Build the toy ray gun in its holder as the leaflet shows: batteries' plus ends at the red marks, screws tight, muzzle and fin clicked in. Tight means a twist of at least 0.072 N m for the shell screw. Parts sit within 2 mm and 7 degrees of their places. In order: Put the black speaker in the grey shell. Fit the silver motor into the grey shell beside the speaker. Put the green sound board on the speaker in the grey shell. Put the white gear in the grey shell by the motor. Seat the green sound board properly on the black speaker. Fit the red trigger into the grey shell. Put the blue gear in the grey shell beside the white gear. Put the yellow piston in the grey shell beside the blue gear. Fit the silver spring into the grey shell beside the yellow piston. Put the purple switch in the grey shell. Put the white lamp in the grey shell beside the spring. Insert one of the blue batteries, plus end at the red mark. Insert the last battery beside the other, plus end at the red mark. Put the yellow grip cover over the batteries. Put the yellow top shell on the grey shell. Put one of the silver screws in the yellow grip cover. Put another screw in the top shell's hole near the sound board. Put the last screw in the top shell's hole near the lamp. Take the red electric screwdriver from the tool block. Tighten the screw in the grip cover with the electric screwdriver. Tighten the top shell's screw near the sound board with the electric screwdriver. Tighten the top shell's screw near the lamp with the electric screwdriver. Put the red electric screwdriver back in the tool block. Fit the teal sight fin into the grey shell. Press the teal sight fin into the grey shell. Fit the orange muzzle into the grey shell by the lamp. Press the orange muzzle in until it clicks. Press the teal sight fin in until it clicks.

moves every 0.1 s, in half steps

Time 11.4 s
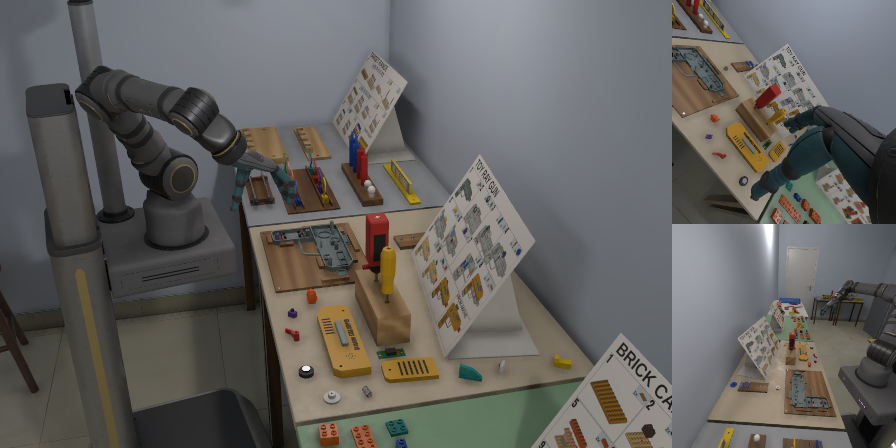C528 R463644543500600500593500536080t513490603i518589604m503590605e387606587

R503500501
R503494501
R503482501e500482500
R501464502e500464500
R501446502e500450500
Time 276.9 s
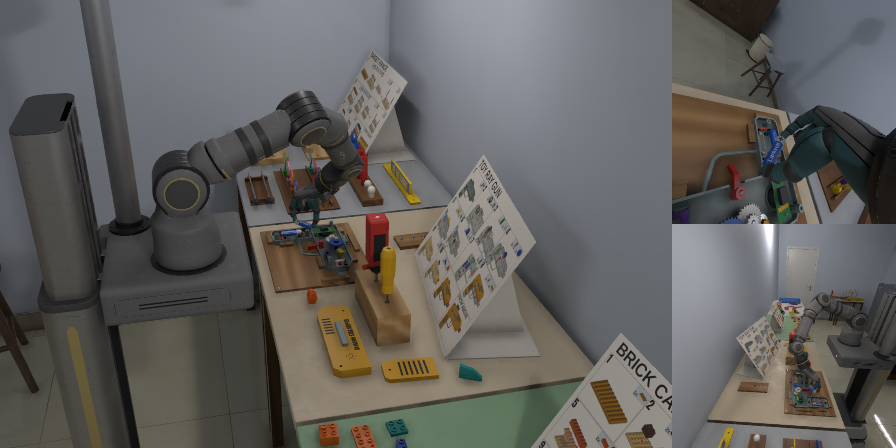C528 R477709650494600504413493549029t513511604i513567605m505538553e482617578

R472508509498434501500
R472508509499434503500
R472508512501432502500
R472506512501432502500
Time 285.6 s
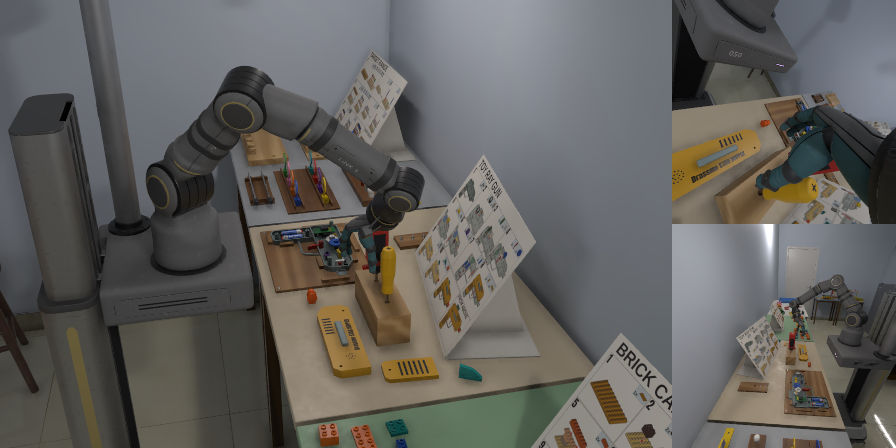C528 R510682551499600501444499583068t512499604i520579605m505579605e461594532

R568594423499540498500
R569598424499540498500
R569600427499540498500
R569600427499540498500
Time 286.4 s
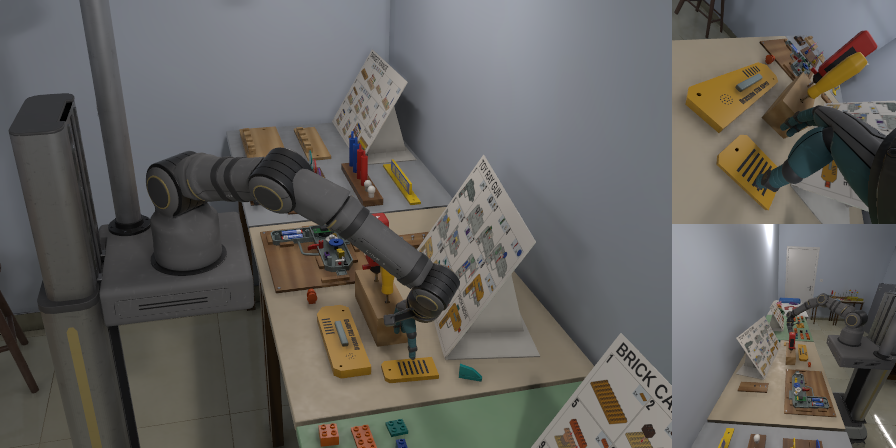C528 R531712526499600501484499599068t512499604i520579605m505579605e475625521

R516524484
hold
R503502501499502498500
R501500502
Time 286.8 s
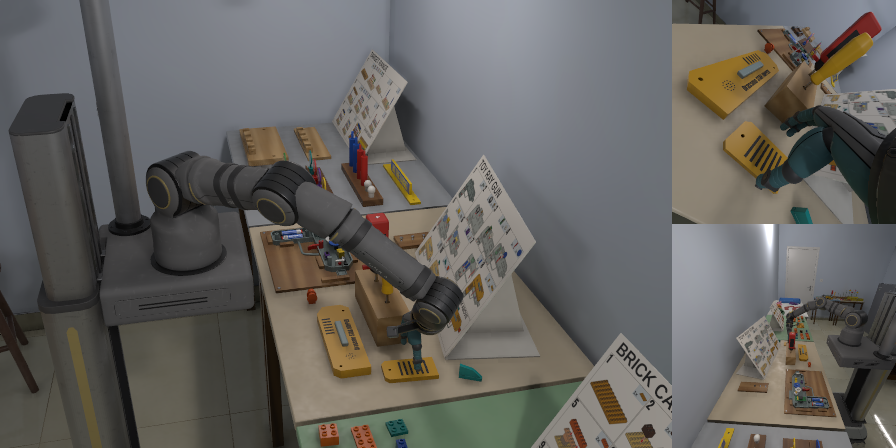C528 R533715524500600501487499599068t512499604i520579605m505579605e476629520

hold
hold
R498520501498502501500
R496542501
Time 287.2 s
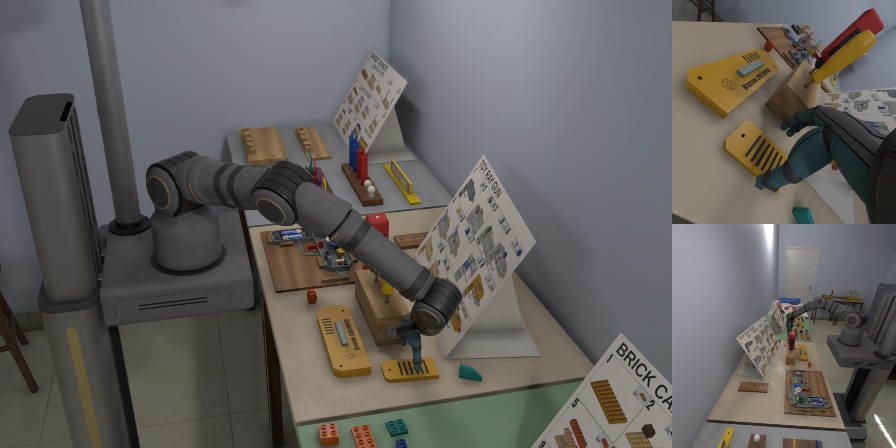C528 R533716524500600500488500599068t512499604i520579605m505579605e476629520

R496552501497502499500
R496546501
R498530501
hold
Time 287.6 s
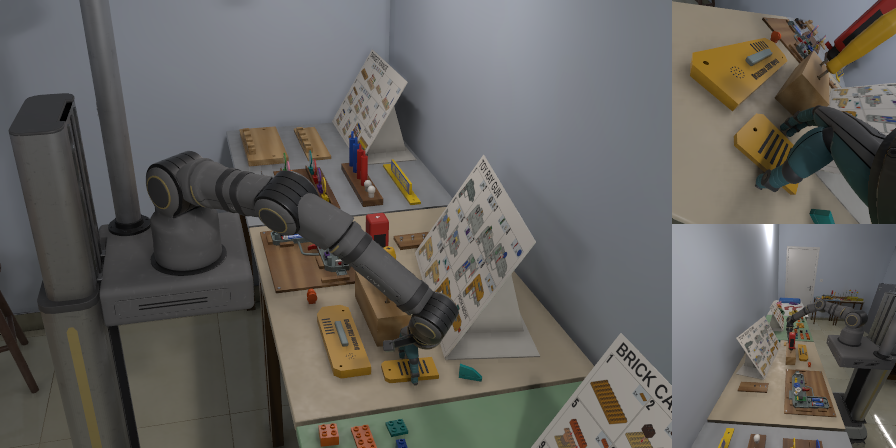C528 R532724524500600499489501599068t512499604i520579605m505579605e477634520

hold
Rt500503500i500498500m500497500
Rt500505500i500495500m500495500
Rm500495500
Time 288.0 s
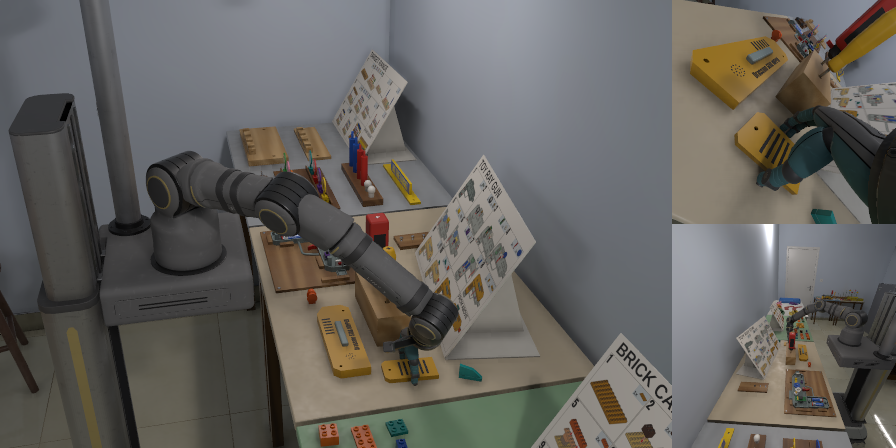C528 R532724524500600499489501599061t512502604i520576605m505576605e477634520

Rt500505500i500495500m500495500
Rt500505500i500495500m500495500
Rt500505500i500495500m500495500
Rt500505500i500495500m500495500
Rt500503500i500499500m500499500
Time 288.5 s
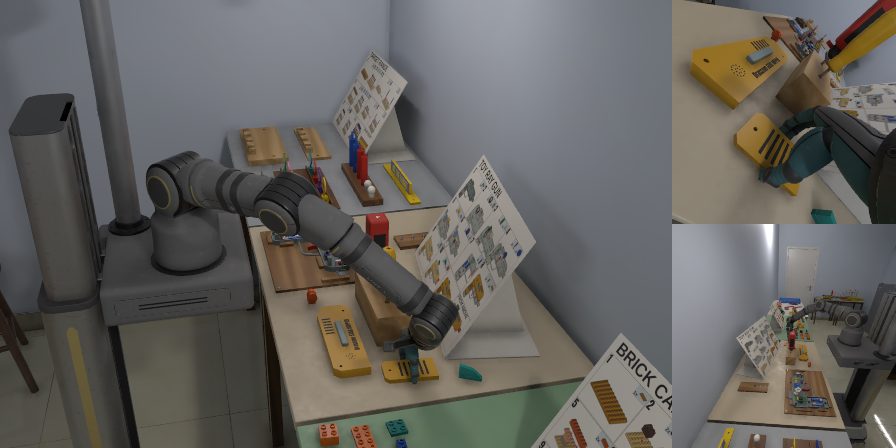C528 R532724524500600499489501599053t512505604i520571605m505571605e477634520

Rt501508500i500497500m500497500
Rt501514499i499495500m500495499
R500498500t501515499i499494500m500494499
R500484500t501515499i499492500m500492499
R500470500
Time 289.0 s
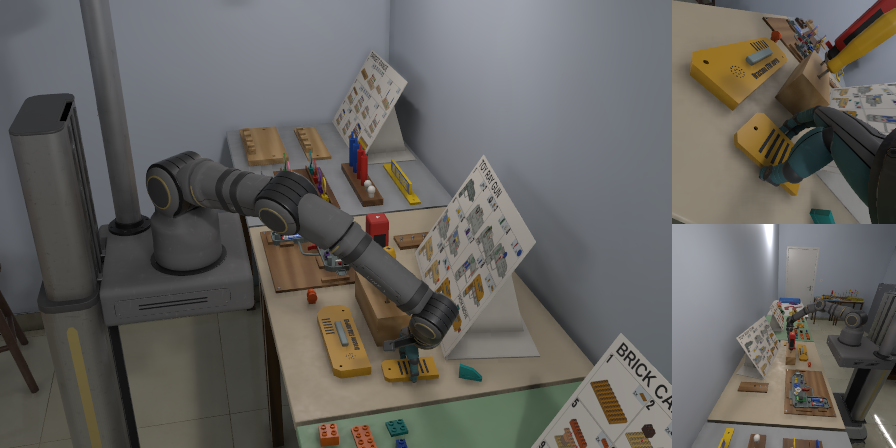C528 R532723524500600499489501599051t513507604i520571606m505571605e477634520

R500460500
R498458501t500515499
R498470501
hold
